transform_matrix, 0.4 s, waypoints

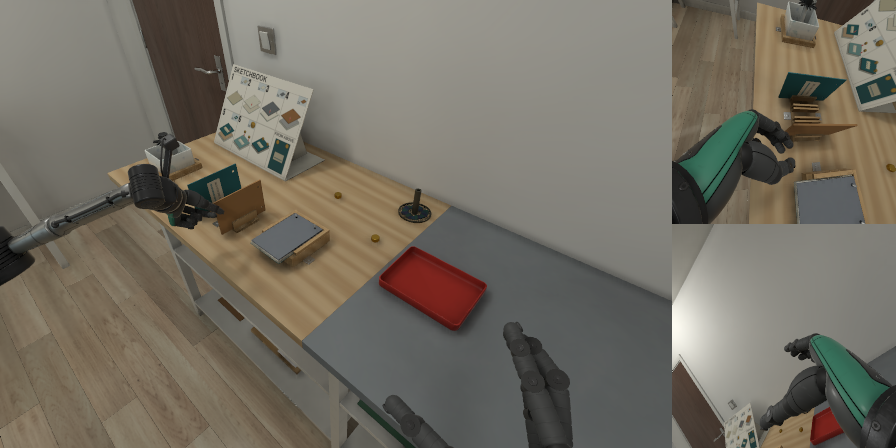R 401 -453 349, 62 78 11, 68 -60 42, 96, tips 15 -12 123, 21 106 124, 4 106 125, -13 107 122, -28 104 102. L 676 142 127, 66 -37 -65, -8 -90 43, 13, tips 15 -33 124, 23 -60 126, 6 -61 125, -10 -40 66, -21 -39 59. Base. Camera 219 -438 638, 68 37 -63, 48 -88 -1
right matrix: -0.391 0.680 0.620 0.401 0.181 -0.604 0.776 -0.453 0.903 0.415 0.113 0.349; gripper: 0.096; thumb: 0.015 -0.012 0.123; index: 0.021 0.106 0.124; middle: 0.004 0.106 0.125; ring: -0.013 0.107 0.122; little: -0.028 0.104 0.102
left matrix: 0.745 -0.081 0.662 0.676 0.234 -0.898 -0.373 0.142 0.625 0.433 -0.650 0.127; gripper: 0.013; thumb: 0.015 -0.033 0.124; index: 0.023 -0.060 0.126; middle: 0.006 -0.061 0.125; ring: -0.010 -0.040 0.066; little: -0.021 -0.039 0.059
base: 0.000 0.000 0.000

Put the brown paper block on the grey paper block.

right matrix: -0.391 0.680 0.620 0.401 0.181 -0.604 0.776 -0.453 0.902 0.416 0.113 0.350
left matrix: 0.594 -0.233 0.770 0.684 -0.139 -0.972 -0.187 0.191 0.792 0.004 -0.610 0.136; middle: 0.006 -0.060 0.125
